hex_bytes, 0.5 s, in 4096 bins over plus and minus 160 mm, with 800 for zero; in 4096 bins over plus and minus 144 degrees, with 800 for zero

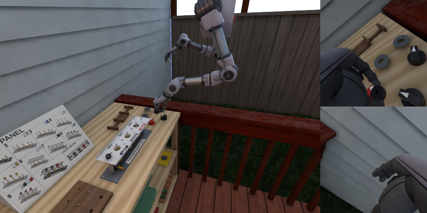R 94 400 1588, 0 100 0, -93 0 36, 96, tips 15 -12 123, 26 105 124, 5 106 125, -16 106 122, -40 102 103. L -25 589 993, 0 100 1, 94 0 -34, 10, tips 14 -28 124, 22 -63 126, 5 -45 63, -12 -43 55, -28 -40 51. Base. Camera 686, -2 49 87, 100 4 0

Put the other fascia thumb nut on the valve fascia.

8008008008008008000008008008008008008008008008008008008008008008005516E46E17FA802627FFF800800800800800800800800800800800800800800800800800800
